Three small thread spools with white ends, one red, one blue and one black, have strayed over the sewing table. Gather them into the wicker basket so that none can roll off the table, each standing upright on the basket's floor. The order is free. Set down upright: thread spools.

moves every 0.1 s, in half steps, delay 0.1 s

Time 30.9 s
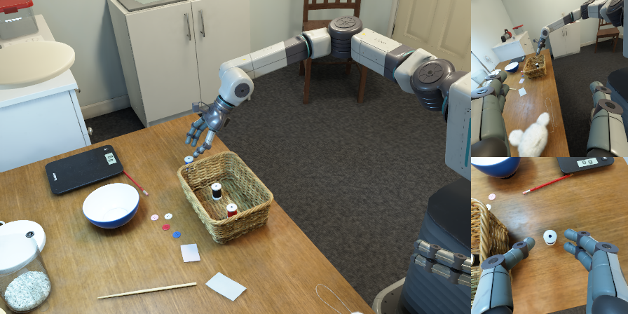C538 R464693510440578480468500595046t500468646i512531647m488531647e583630562 L585636360455526585588529538126t500575645i512426647m488426647e667695319

R504494497
hold
hold
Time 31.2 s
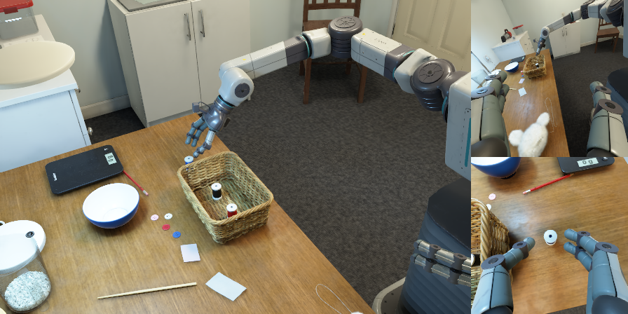C538 R464692510440578480468500595046t500468646i512531647m488531647e583630562 L585636360455526585588529538126t500575645i512426647m488426647e667695319

hold
R498514498
R491534496
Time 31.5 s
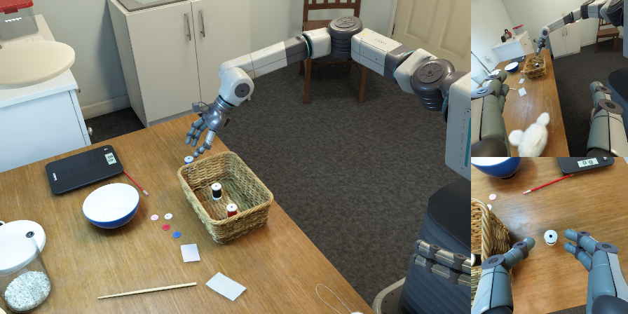C538 R464693510440578480468500595046t500468646i512531647m488531647e583630562 L585636360455526585588529538126t500575645i512426647m488426647e667695319

R486550492
R484546493t500503500i500497500m500497500
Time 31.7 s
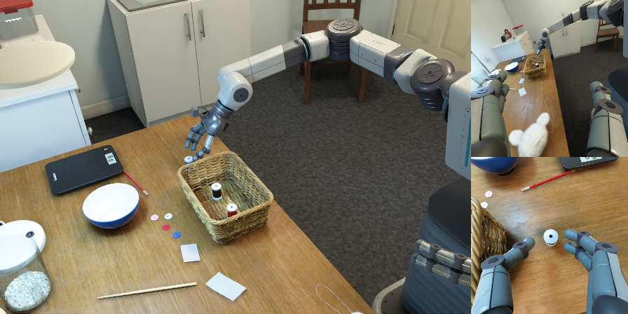C538 R462699509441578480468500595046t500468646i512531647m488531647e581633560 L585636360455526585588529538126t500575645i512426647m488426647e667695319

R489538494i500498500m500498500
R493526497t500506499i500496499m500495499
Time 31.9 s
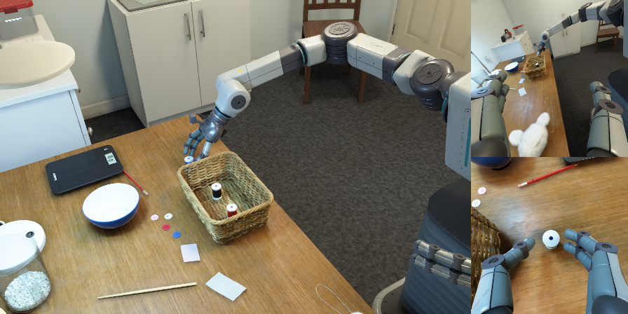C538 R460704508441578480468500595041t500470646i512529647m488529647e579635559 L585636360455526585588529538126t500575645i512426647m488426647e667695319

R498510500t500501500i500499500m500499500
Rt500504499i500497499m500497499
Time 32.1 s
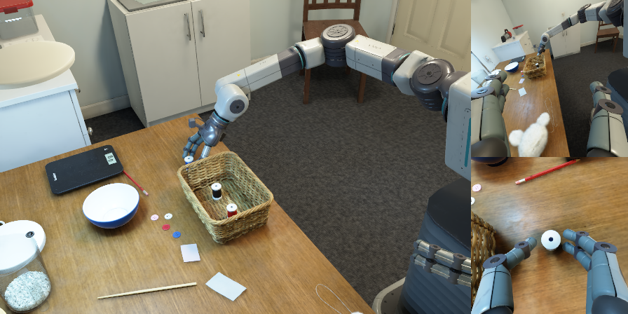C538 R460705509441578480468500595038t500472645i512528646m488527646e578636559 L585636360455526585588529538126t500575645i512426647m488426647e667695319

R502496498t500500501i500499500m500499500
Rt500502500m500498500
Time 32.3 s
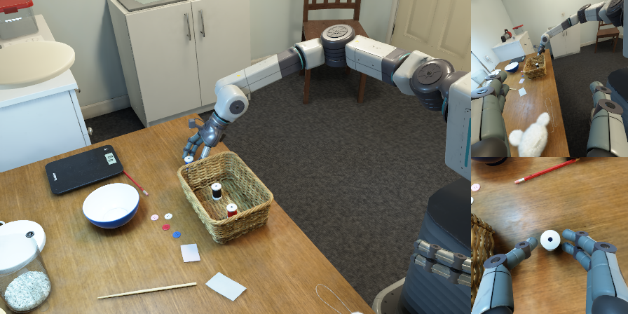C538 R460705508440578480468500595036t500473645i512527646m488527646e578636559 L585636360455526585588529538126t500575645i512426647m488426647e667695319

Rt500505499i500496500m500496500
Rt500505500i500496501
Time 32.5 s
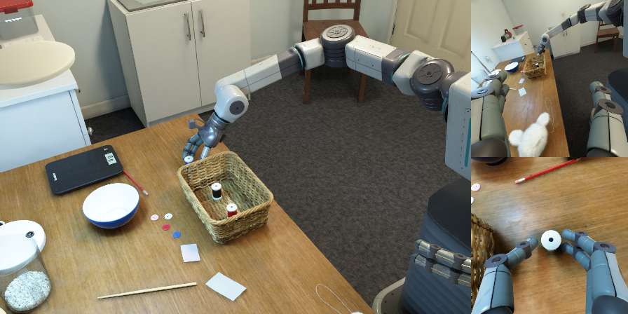C538 R460705508440578480468500595034t500474645i512527646m488526646e578636559 L585636360455526585588529538126t500575645i512426647m488426647e667695319

Rt500505500m500496500
Rt500504501i500496501m500496501
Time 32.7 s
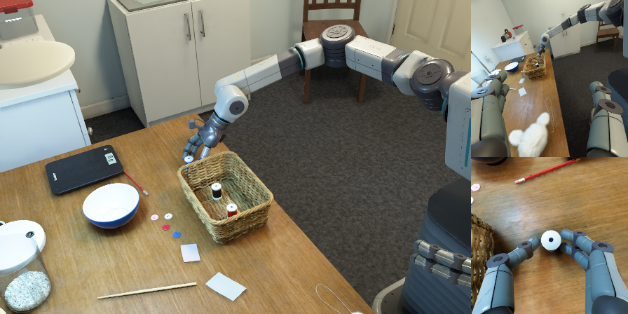C538 R460705508440578480468500595028t500478645i512524647m488523646e578636559 L585636360455526585588529538126t500575645i512426647m488426647e667695319

Rt500504500i500495500m500496500
Rt500505500i500494500m500496500
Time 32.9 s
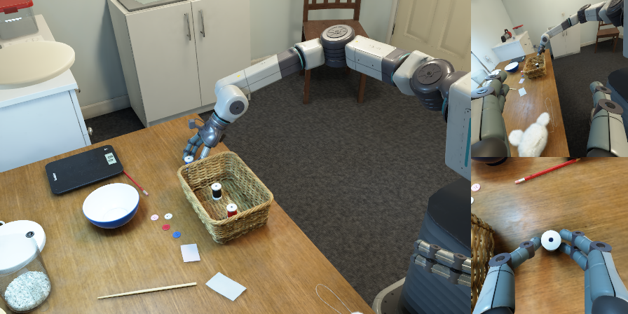C538 R460705508440578480468500595024t500480646i512522647m488521647e578636559 L585636360455526585588529538126t500575645i512426647m488426647e667695319

Rt500505500i500494500m500495500
Rt500505500i500494500m500495500
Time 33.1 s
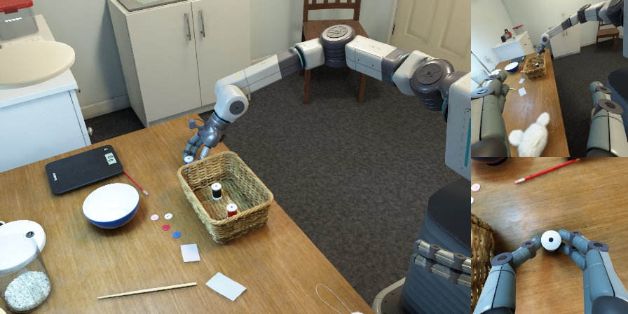C538 R460705508440578480468500595018t500483645i512518647m488519646e578636559 L585636360455526585588529538126t500575645i512426647m488426647e667695319

Rt500505500i500494500m500495500
Rt500505500i500494500m500495500
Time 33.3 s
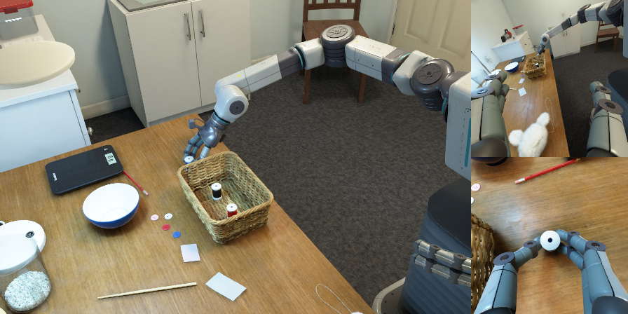C538 R460705508440578480468500595013t500486646i512515647m488516647e578636559 L585636360455526585588529538126t500575645i512426647m488426647e667695319

Rt500500499i500494500m500498500
Rt500503498i500497498m500498499
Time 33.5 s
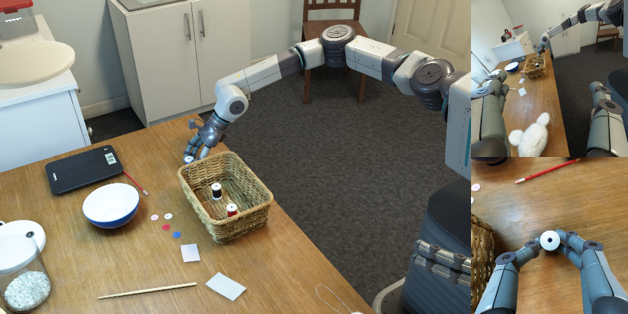C538 R460705508440578480468500595012t500485646i512513648m488515647e578636559 L585636360455526585588529538126t500575645i512426647m488426647e667695319

Rt500507497i500495497m500495498
R504494499t500511496i500494497m500493497
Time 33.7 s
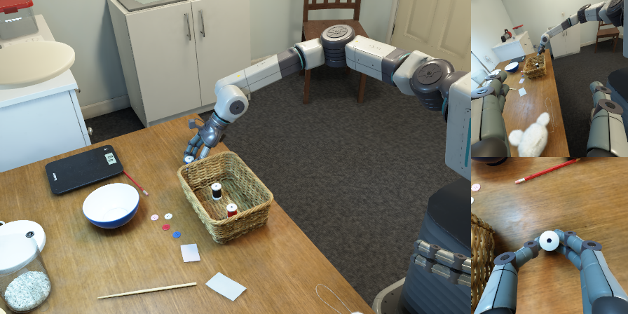C538 R460705508440578480468500595010t500487645i512513646m488514646e578636559 L585636360455526585588529538126t500575645i512426647m488426647e667695319

R504480499
R502464500
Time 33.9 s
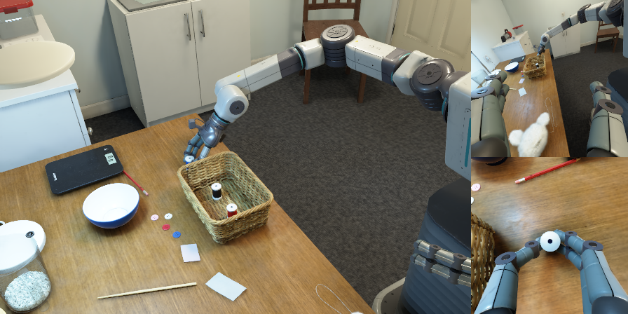C538 R460705508441578480468500595009t500487645i512513646m488514646e578635559 L585636360455526585588529538126t500575645i512426647m488426647e667695319

R502448500500504500500
R504442497500508500500
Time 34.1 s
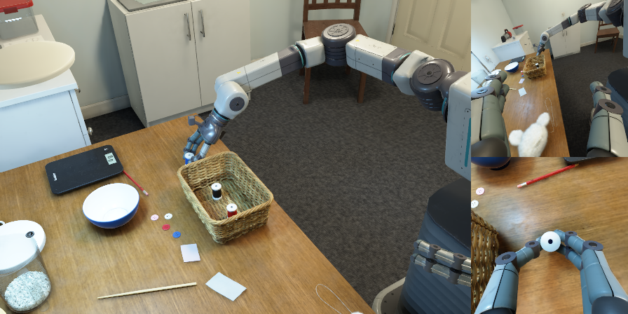C538 R460698508440578481470500595009t500488645i512513646m488514646e579634559 L585636360455526585588529538126t500575645i512426647m488426647e667695319

R504444497500510500500
R504456497500510500500
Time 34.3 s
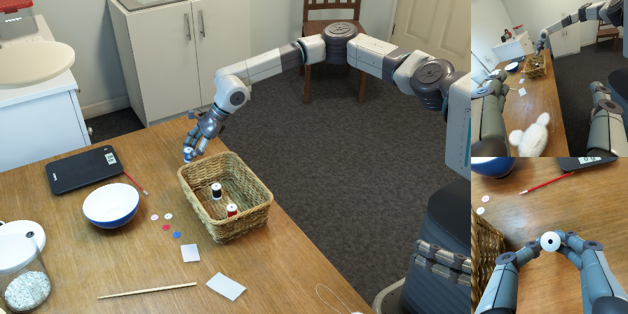C538 R460694508440578483473500596009t500488645i512513646m488514646e579633559 L585636360455526585588529538126t500575645i512426647m488426647e667695319

R504474499
hold
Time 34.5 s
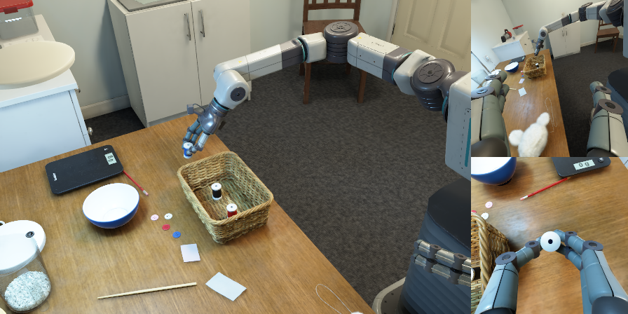C538 R460692508439578485475500597009t500488645i512513646m488514646e580633560 L585636360455526585588529538126t500575645i512426647m488426647e667695319

hold
hold
R506470491500506498500
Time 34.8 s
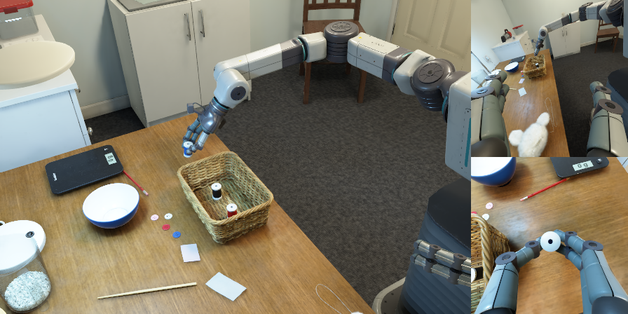C538 R460692508439578484475500597009t500488645i512513646m488514646e580633560 L585636360455526585588529538126t500575645i512426647m488426647e667695319

R513444479502512498500
R522428465502522498500
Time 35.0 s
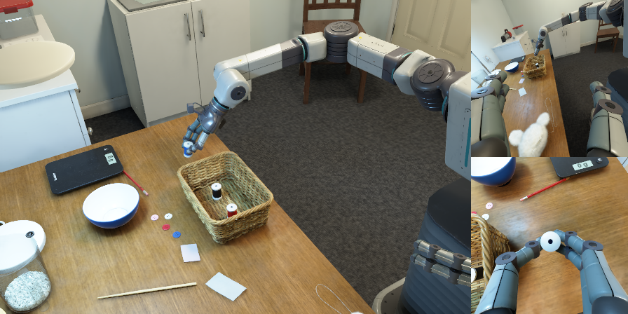C538 R461687506440579487479500598009t500488645i512513646m488514646e579633559 L585636360455526585588529538126t500575645i512426647m488426647e667695319

R528434454501530496500
R534442443499536496500
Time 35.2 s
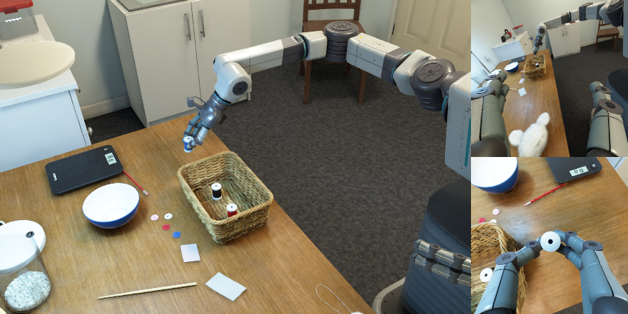C538 R463682503439579491486500599009t500488645i512513646m488514646e578633559 L585636360455526585588529538126t500575645i512426647m488426647e667695319

R537454436501538496500
R541464434501538496500
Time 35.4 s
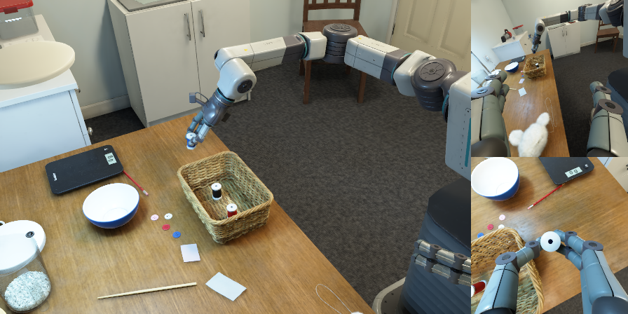C538 R467677498440580499499500600009t500488645i512513646m488514646e575635556 L585636359455526585588529538126t500575645i512426647m488426647e667695319

R542472429499538496500
R544484427499538496500e444522449
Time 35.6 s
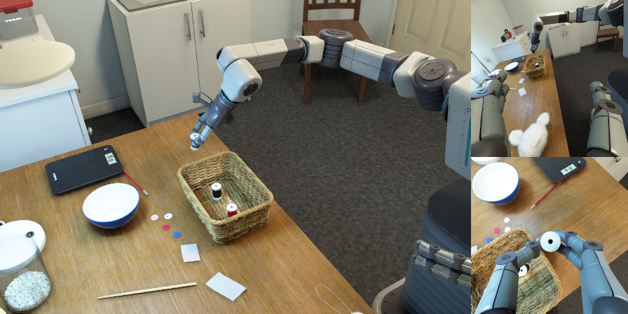C538 R471673491442581507512500599009t500488645i512513646m488514646e570638552 L585636360455526585588529538126t500575645i512426647m488426647e667695319

R546496427499536496500
R544508427499536496500
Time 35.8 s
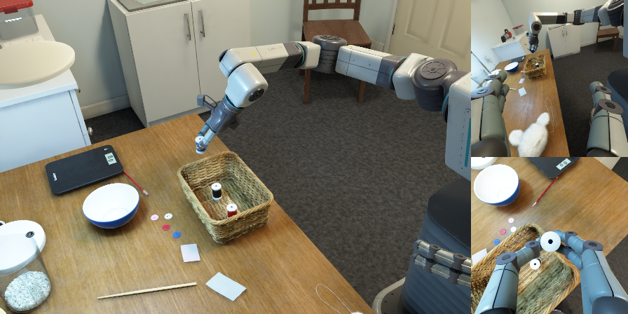C538 R476673482445582516529500596009t500488645i512513646m488514646e564639547 L585636360455526585588529538126t500575645i512426647m488426647e667696318

R542522431499538496500
R539536436499538496500
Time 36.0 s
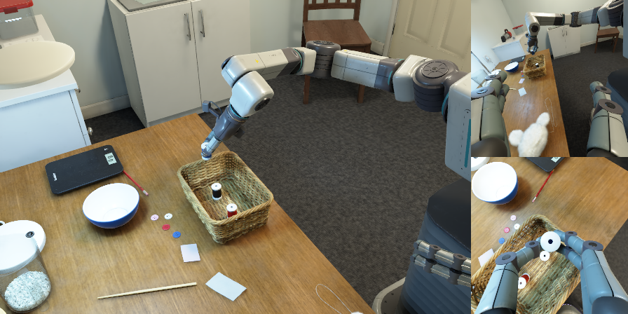C538 R479674476448583521538500592009t500488645i512513646m488514646e559642541 L585636359455526585588529538126t500575645i512426647m488426647e667695318

R534548443499536496500
R528560452497536494500
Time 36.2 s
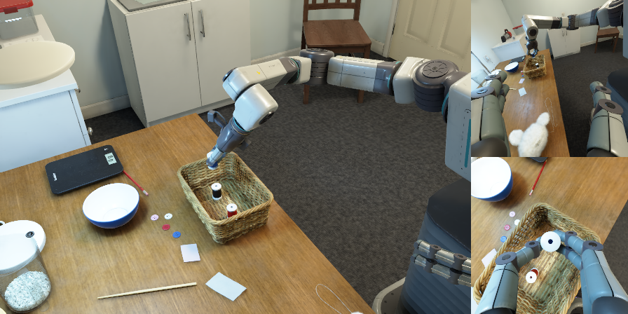C538 R484680469453583529553500585009t500488645i512513646m488514646e555645534 L585636359455526585588529538126t500575645i512426647m488426647e667695318

R522566464497532496500
R518568474498522498500
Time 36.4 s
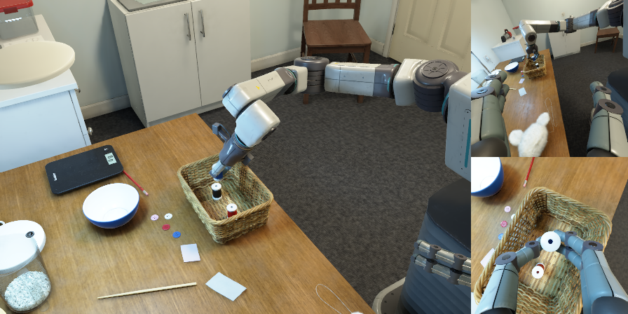C538 R485685465457584533561500579009t500488645i512513646m488514646e552649529 L585636359455526585588529538126t500575645i512426647m488426647e667695318

R513566483500512498500
R508558490
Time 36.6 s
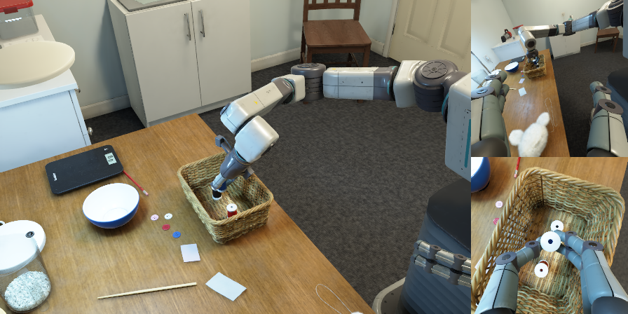C538 R487694463460585535566500575009t500488645i512513646m488514646e552651527 L585636359455526585588529538126t500575645i512426647m488426647e667695318

R505548493
R504534497
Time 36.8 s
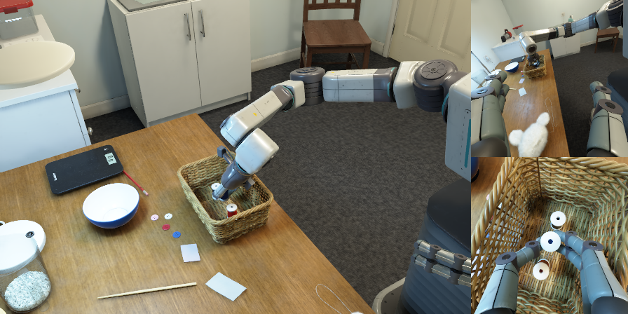C538 R488699462461585536567499574009t500488645i512513646m488514646e552653526 L585636359455526585588529538126t500575645i512426647m488426647e667695318

R502524500m500492497
R502512502
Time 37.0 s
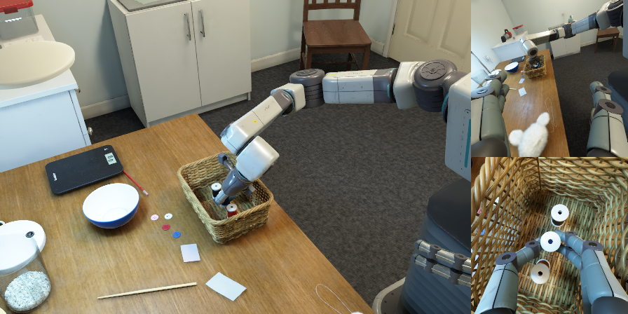C538 R488703462461585536567499575009t500488645i512513646m488514646e552654526 L585636359455526585588529538126t500575645i512426647m488426647e667695318

hold
R502496500
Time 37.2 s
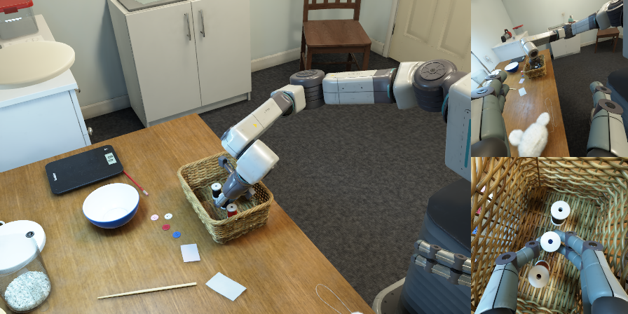C538 R488704462461585536567499575008t500488645i512513646m488514646e552654526 L585636359455526585588529538126t500575645i512426647m488426647e667695318

hold
hold
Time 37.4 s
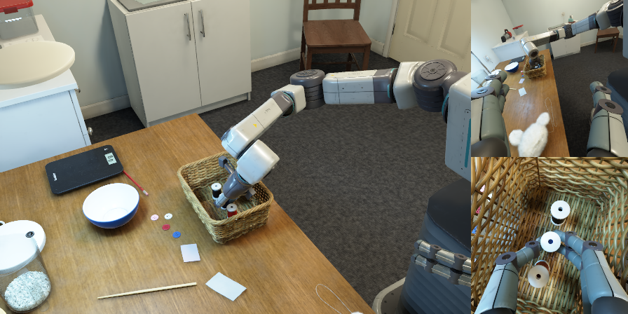C538 R488704462461585536567499575008t500488645i512513646m488514646e552654526 L585636359455526585588529538126t500575645i512426647m488426647e667695318

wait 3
R500498502
hold
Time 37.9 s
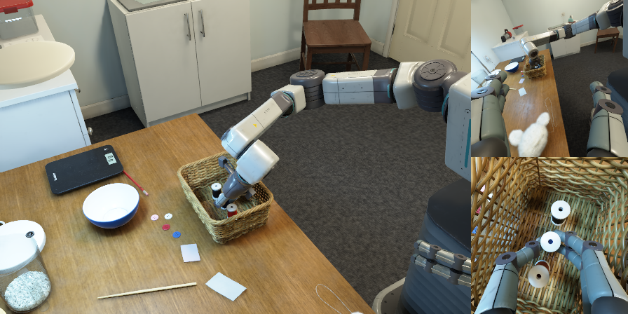C538 R488704462461585536567499575008t500488645i512513646m488514646e552654526 L585636359455526585588529538126t500575645i512426647m488426647e667695318

hold
hold
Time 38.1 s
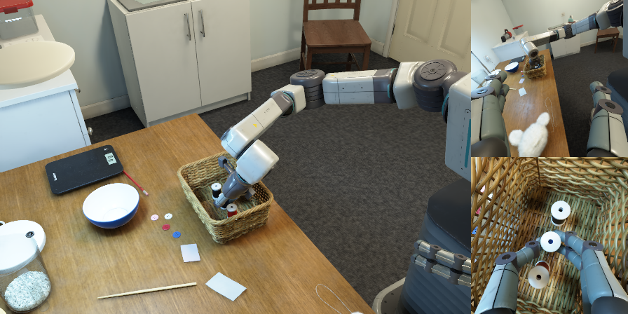C538 R488704462461585535567500575008t500488645i512513646m488514646e552654526 L585636359455526585588529538126t500575645i512426647m488426647e667695318

Rt500504499i500497499m500496499
Rt500499500i500499500m500499500
Ri500501500m500501500
Rt500498500i500502500m500502500
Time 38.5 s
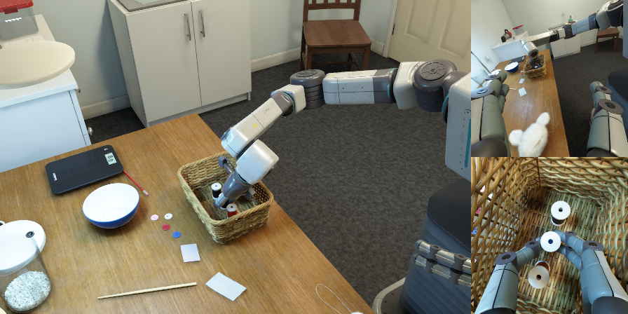C538 R488704462461585535567499575011t500486645i512513647m488515647e552654526 L585636359455526585588529538126t500575645i512426647m488426647e667695318

Rt500498500i500503500m500503500
R502496500t500497500i500503500m500503500
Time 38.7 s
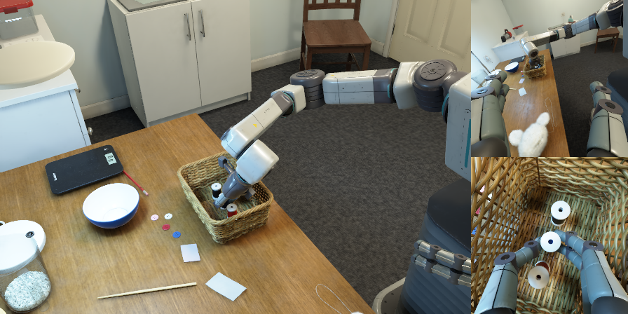C538 R487704462461585536567499575013t500485645i512515647m488516646e552654526 L585636359455526585588529538126t500575645i512426647m488426647e667695318

Rt500491500i500509500m500508500
Rt500490500i500509500m500508500
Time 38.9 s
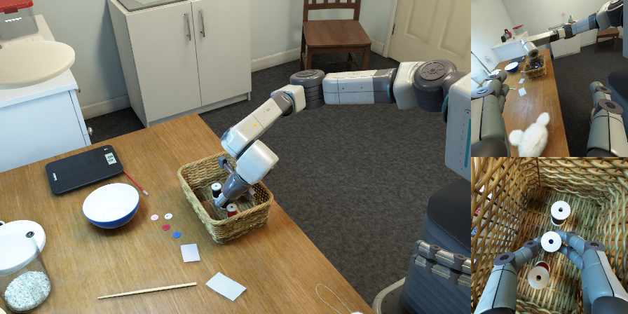C538 R488704462461585536567499575016t500484645i512516647m488518647e552654526 L585636359455526585588529538126t500575645i512426647m488426647e667695318

hold
hold
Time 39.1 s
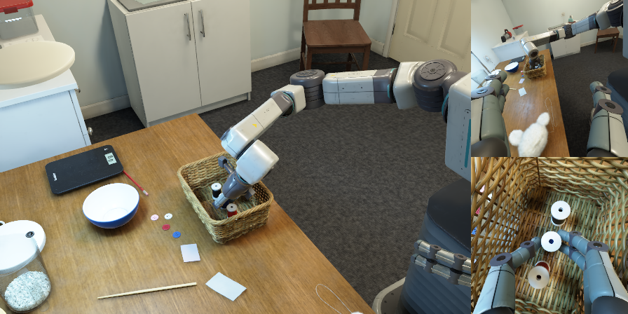C538 R488704462461585536567499575030t500476645i512523647m488524647e552654526 L585636359455526585588529538126t500575645i512426647m488426647e667695318

Rt500498500
hold
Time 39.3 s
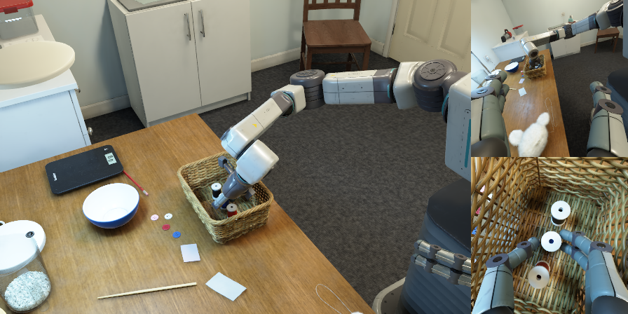C538 R488704462461585536567499575033t500474645i512525647m488525647e552654526 L585636359455526585588529538126t500575645i512426647m488426647e667695318

R502484502
R502464502
R501438508500500502500t500495500i500506500m500505500
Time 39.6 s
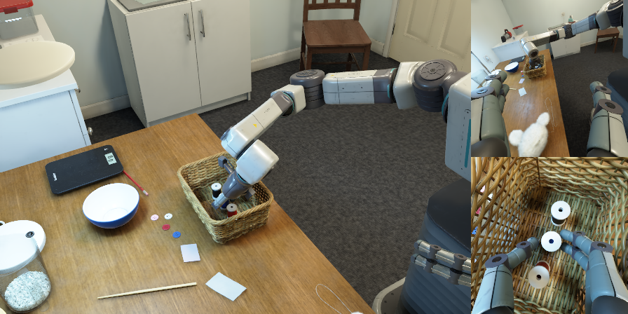C538 R488701462461585535567500575034t500474645i512525647m488525647e552654526 L585636359455526585588529538126t500575645i512426647m488426647e667695318

R499416516501500504500t500489500i500511500m500511500
R497402527503500506500t500484500i500516500m500516500
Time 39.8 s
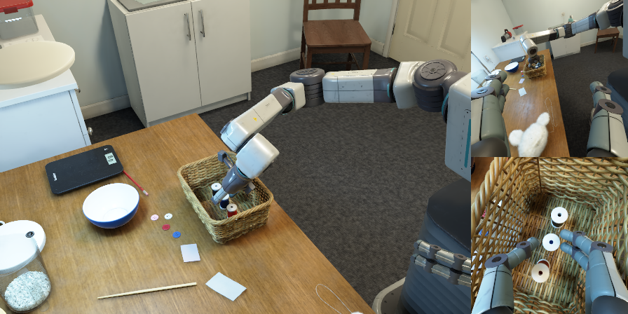C538 R487695463460584536567500575038t500472645i512527647m488527647e552651528 L585636359455526585588529538126t500575645i512426647m488426647e667695318

R495396538505500505500t500484500i500516500m500517500
R491400550507500507500m500512500
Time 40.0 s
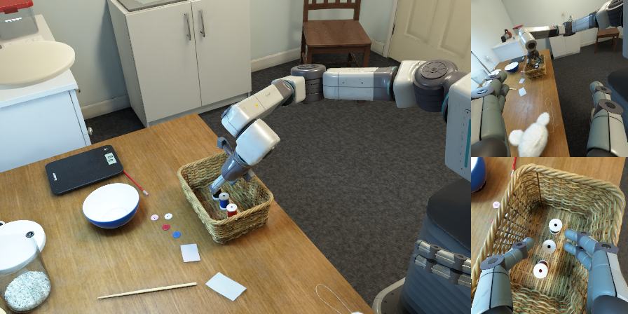C538 R487683467458583537566500575062t500459646i512539647m488539647e552647530 L585636359455526585588529538126t500575645i512426647m488426647e667695318

R490408557507500507500t500494500
R490422555507500507500
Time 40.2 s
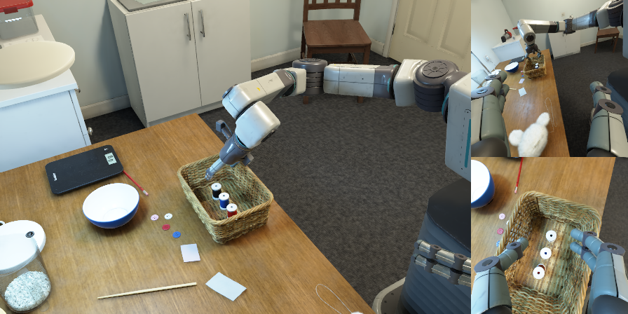C538 R485673473456581539566500575072t500455645i512544647m488545647e554644533 L585636359455526585588529538126t500575645i512426647m488426647e667695318

R492434546505500505500
R495454529
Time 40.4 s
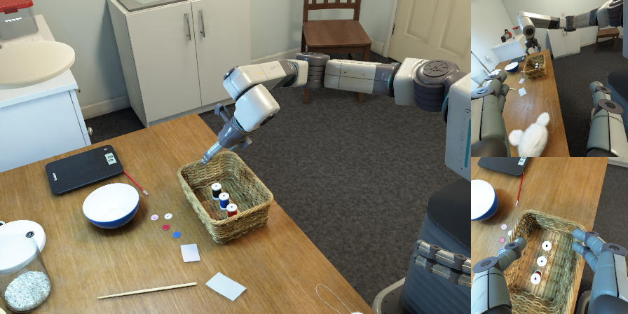C538 R484668477455580540566500575074t500454646i512545647m488545647e555641535 L585636359455526585588529538126t500575645i512426647m488426647e667695318

R500476512
hold
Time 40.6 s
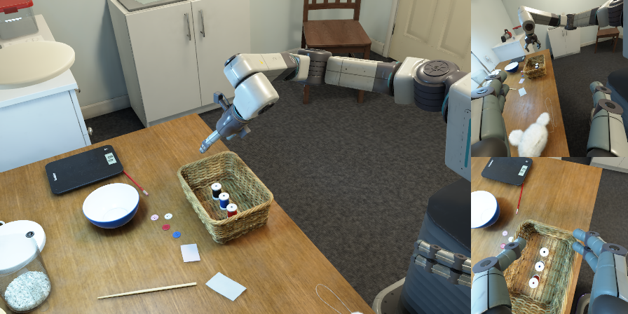C538 R484664480454579540566500575074t500454646i512545647m488545647e555641536 L585636359455526585588529538126t500575645i512426647m488426647e667695318

R502496500
hold
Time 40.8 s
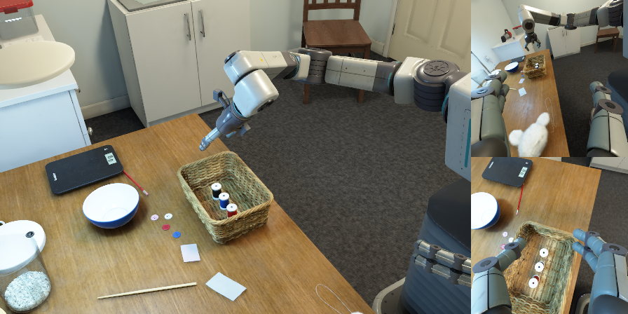C538 R484664480454579540566500575074t500454646i512545647m488545647e555641536 L585636359455526585588529538126t500575645i512426647m488426647e667695318

hold
hold
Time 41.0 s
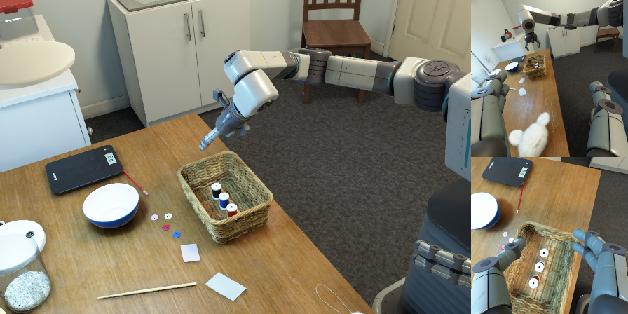C538 R484664480454579541566500575074t500454646i512545647m488545647e555641536 L585636359455526585588529538126t500575645i512426647m488426647e667695318

hold
hold
